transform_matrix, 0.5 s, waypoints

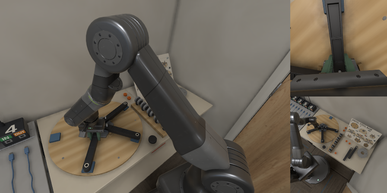R 479 320 30, 0 0 -100, 38 92 0, 29. Base. Camera 14 311 641, 69 -39 -61, -43 -90 9
matrix: -0.923 0.385 -0.001 0.479 0.385 0.923 0.001 0.320 0.001 0.001 -1.000 0.030; gripper: 0.029
base: 0.000 0.000 0.000

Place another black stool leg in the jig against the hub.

matrix: -0.923 0.385 0.001 0.479 0.385 0.923 0.001 0.320 0.000 0.001 -1.000 0.029; gripper: 0.044
